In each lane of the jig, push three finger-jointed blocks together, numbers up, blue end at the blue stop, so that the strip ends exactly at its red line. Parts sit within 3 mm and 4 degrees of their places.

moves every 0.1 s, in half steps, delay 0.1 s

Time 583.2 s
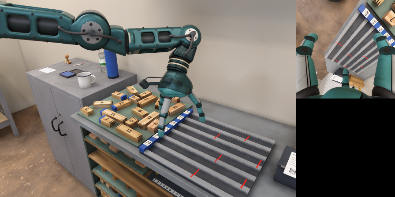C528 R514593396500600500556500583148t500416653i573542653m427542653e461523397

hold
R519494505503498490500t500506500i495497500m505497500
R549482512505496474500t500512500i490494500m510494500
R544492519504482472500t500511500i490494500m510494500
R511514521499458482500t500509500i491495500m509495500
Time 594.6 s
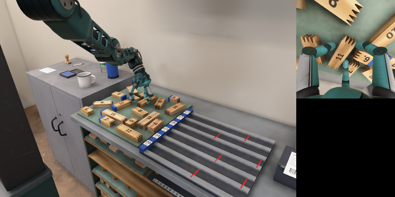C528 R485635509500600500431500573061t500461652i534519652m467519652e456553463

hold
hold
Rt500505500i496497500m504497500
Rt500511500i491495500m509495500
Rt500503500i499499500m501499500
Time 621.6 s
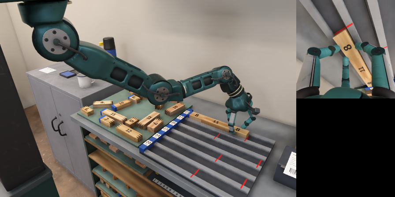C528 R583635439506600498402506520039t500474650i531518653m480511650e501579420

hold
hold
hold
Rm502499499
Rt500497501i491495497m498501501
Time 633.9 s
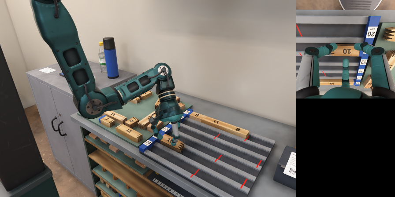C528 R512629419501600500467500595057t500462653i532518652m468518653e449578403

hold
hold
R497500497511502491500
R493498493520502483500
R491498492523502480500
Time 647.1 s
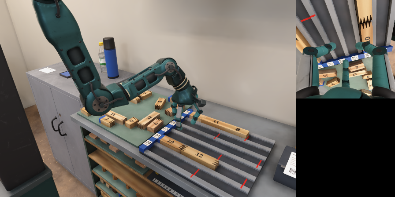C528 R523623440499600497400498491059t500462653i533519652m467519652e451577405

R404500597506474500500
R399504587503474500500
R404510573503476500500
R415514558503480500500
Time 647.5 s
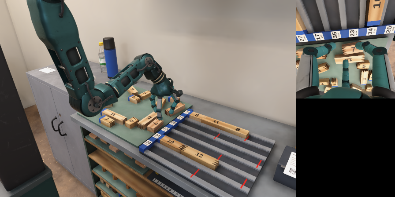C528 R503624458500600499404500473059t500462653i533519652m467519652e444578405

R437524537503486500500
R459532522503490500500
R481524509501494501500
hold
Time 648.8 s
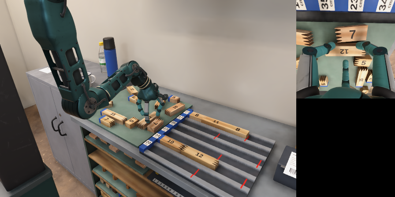C528 R493633464500600500406500466062t500461653i534520652m466520652e441579402

R493506505
R492502506
R492502506
R497504503
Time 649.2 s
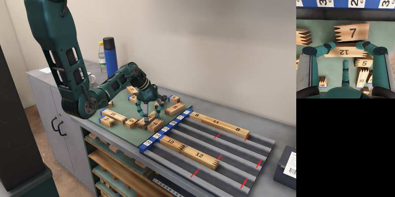C528 R492634465500600500406500466062t500461653i534520652m466520652e441579402

R501508499
R504512498
R503510497
R501506499
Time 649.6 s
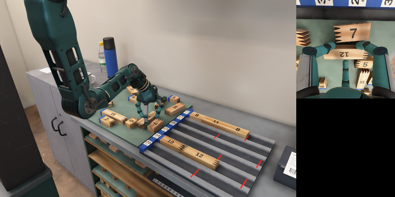C528 R492635465500600500406500466062t500461653i534520652m466520652e441579402

hold
hold
hold
Rt500506500i495497500m505497500
Rt500511500i491495500m509495500
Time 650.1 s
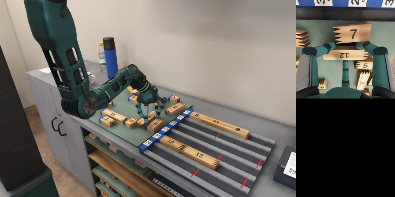C528 R492636465500600500406500466060t500462653i533519652m467519652e441579402

Rt500506500i496498500m504498500
Rt500504499i494497499m505497499
Rt500505498i492495497m510495497
Rt500507497i490494496m512493495
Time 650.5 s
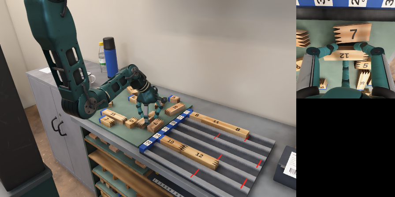C528 R492636465500600500406500466048t500469652i527516652m471517652e441579402

R500484500
R500456500m511494496
R524438492500510500500
R564442477500528500500
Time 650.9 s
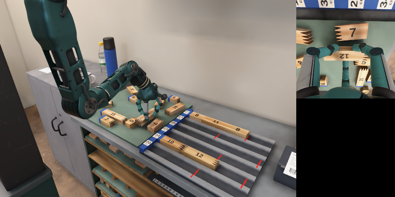C528 R494628464500600500405500468044t500471651i525514651m471517652e441579403

R596460460500544500500
R611480447500554500500
R612494437499556501500
R608498428500554500500
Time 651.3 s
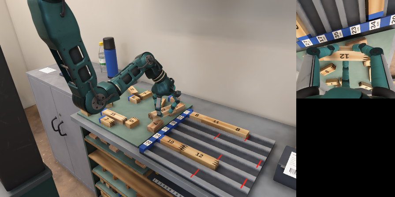C528 R515623454499600501400499503044t500471651i525514651m471517652e451577409

R602500420499552499500
R595500413499552499500
R588500407499552499500
R583500400499550499500
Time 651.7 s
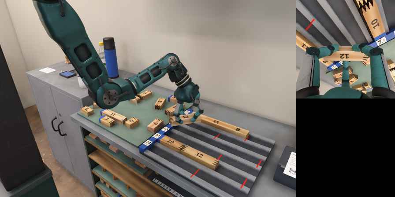C528 R535623436499600501408499540044t500471651i524514651m471517652e462574410

R576500396499550499500
R570500390499548499500
R561500388499548499500
R554498384499548499500
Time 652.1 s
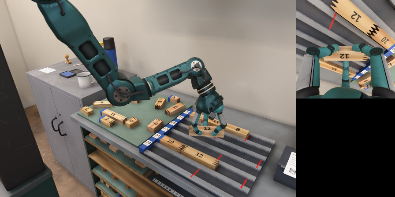C528 R550623414500600501428499569044t500471651i524514651m471517652e474570407

R548500382499546499500
R541502381500544500500
R531506388500542500500
R521512400497536500500
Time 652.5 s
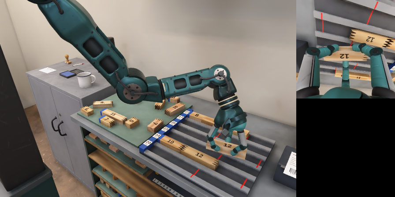C528 R558624389500600501454499589044t500471651i524514651m471517652e485565400

R513520423497528500500
R507526447499518499500
R503524470499510499500
hold
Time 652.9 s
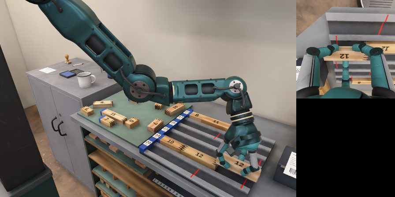C528 R560629377500600500467500595044t500471651i524514651m471517652e489561395

R501502499
hold
hold
R499508501
R497520500
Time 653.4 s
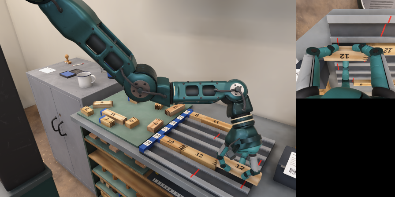C528 R561629376500600500468500595044t500471651i524514651m471517652e490561395

R499526499
R500524500
R500520500
R499514501
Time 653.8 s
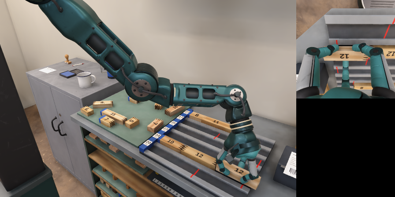C528 R560634376500600500468500595044t500471651i524514651m471517652e491560395

R492506509
R484502515
R477500520
R477500520
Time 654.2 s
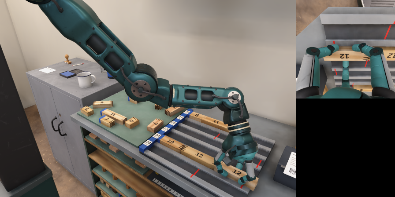C528 R558636378500600500468500595044t500471651i524514651m471517652e488563396

R477500520
R478500518
R482500516
R488500510
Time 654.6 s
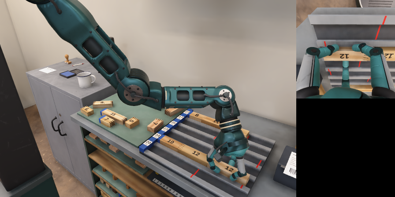C528 R554636382500600500468500595044t500471651i524514651m471517652e483566398

R493500505
R497500503
hold
hold
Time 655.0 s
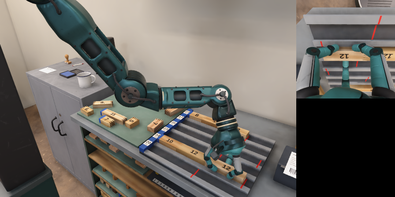C528 R553636383500600500468500595044t500471651i524514650m471517652e482566398

hold
Rt500501500i498499500m508495498
Rt500495501i504502501m502499499
Rt500492502i508505502m497501501
Rt500491501i508505501m497502500
Rt500494501i507504501m497502500
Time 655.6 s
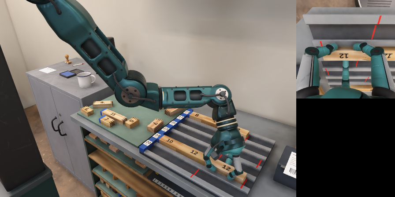C528 R553636383500600500468500595054t500464652i530517652m469518653e482566398

Rt500498500i503502500m498501500
Ri501500500
R500496500
R500470503
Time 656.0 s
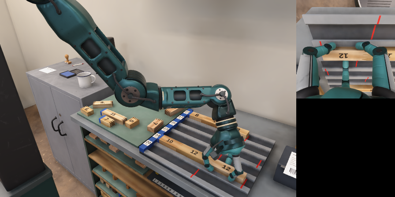C528 R553635383500600500468500595059t500462652i533519652m467519652e482566398

R502446515500494500500
R507440552500480500500
R509452592500464500500
R507470620501452501500
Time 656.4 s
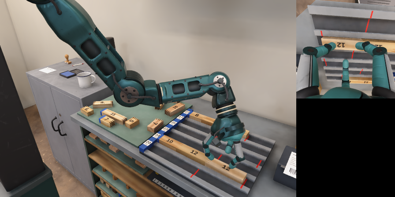C528 R554625393500600500455500589059t500462652i533519652m467519652e480567401

R503488630501448501500
R496496632500448500500
R488498629500450500500
R479500627503450500500
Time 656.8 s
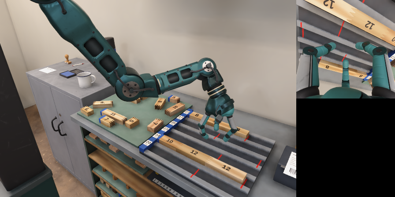C528 R553623420500600499426500567059t500462652i533519652m467519653e478567411

R471500627503450500500
R462500625501450499500
R456498622500450500500
R450500620501450501500
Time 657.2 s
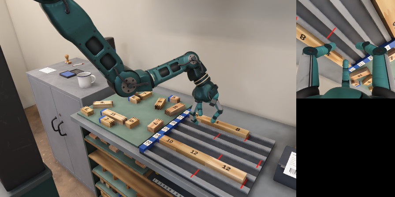C528 R546623446500600499407500536059t500462652i533519652m467519653e473568418

R445500617501450501500
R437502611501452501500
R431502605503454500500
R435508589503458500500
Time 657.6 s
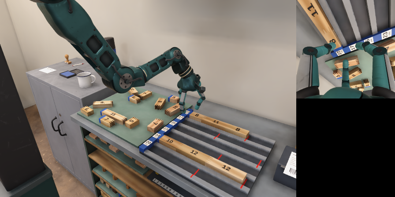C528 R533623470500600500400500502059t500462652i533519652m467519653e468568425

R441516574501464501500
R456526552500474500500
R472528534500484500500
R487520515
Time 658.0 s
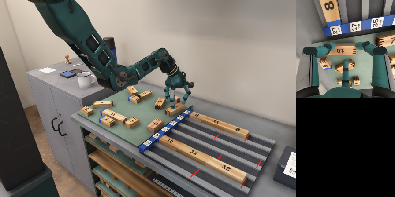C528 R523628482500600499402500482059t500462652i533519652m467519653e464568428

R496508504503498500500
hold
hold
hold
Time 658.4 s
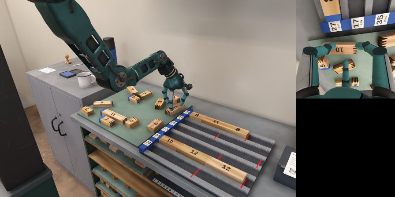C528 R523629482500600500402500481059t500462652i533519652m467519653e463568428

hold
R503510500499500501500t500499500i501500500m499501500
R504520498
R504526498
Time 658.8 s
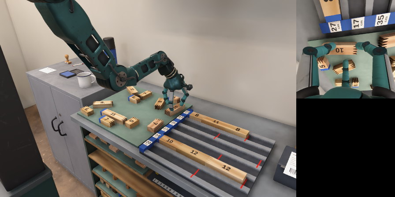C528 R523631482499600500402499481061t500462652i533519652m466519653e464568428

R501526499
R500522500
R499516501
hold
